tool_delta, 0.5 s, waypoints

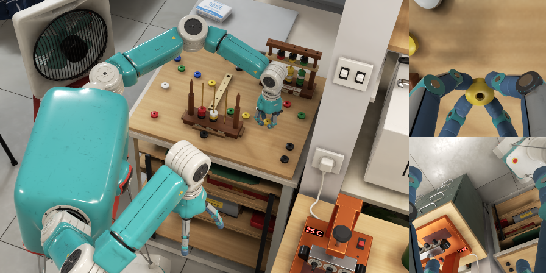R -9 1152 736, 0 100 0, 6 0 100, 126, tips 0 -73 123, 72 0 123, 0 72 123, -72 0 123. L 250 1532 1387, 0 100 0, 92 0 40, 22, tips 0 19 123, 16 0 123, 0 -16 123, -19 0 123. Base. Camera 2349, 2 76 65, 100 -3 0

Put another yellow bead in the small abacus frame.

R500500500 L514480388500500500485t500495498i491500496m500509496r509500497 B500500500
